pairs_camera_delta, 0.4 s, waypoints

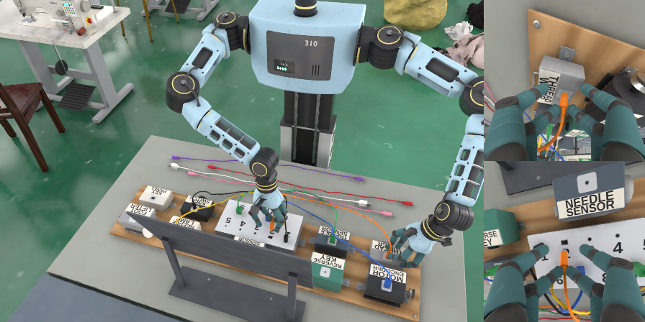R 88 187 1176, 12 83 55, -86 -19 47, 43, tips 18 -30 131, 19 29 131, -19 9 130, -19 -9 130. L 453 269 1121, -36 60 71, -7 74 -66, 44, tips 19 30 131, 19 -30 131, -19 -13 131, -19 13 131. Base. Camera 1085, -7 -71 -70

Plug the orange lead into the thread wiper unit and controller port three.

R: position x=-12 y=-14 z=-13 rotation rx=+4.1 ry=+15.0 rz=+5.8 grip=-1 index index_x=+0 index_y=+0 index_z=+0 middle middle_x=+0 middle_y=-15 middle_z=-7 ring ring_x=+0 ring_y=+15 ring_z=-7 | L: position x=+0 y=+0 z=+0 grip=-1 index index_x=+0 index_y=+0 index_z=+0 middle middle_x=+0 middle_y=+4 middle_z=-1 ring ring_x=+0 ring_y=+0 ring_z=-1 | base forward=+0 left=+0 turn_left=+0.0
